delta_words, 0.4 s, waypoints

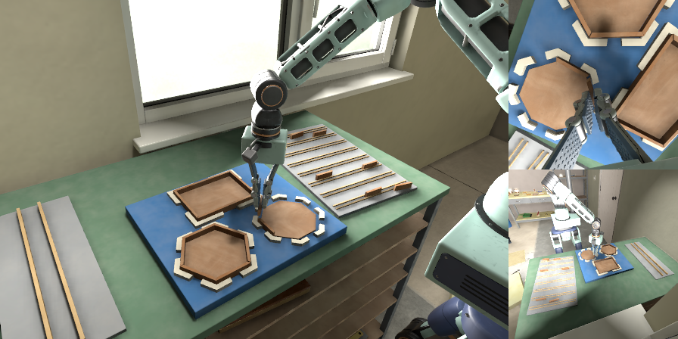R 39 544 694, 0 100 0, -99 0 15, 5. Base. Camera 620, 2 55 83, 100 -4 0

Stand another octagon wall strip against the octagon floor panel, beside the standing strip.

R right 1 down 15 near 1 tipaway 0 close 5 B500500500
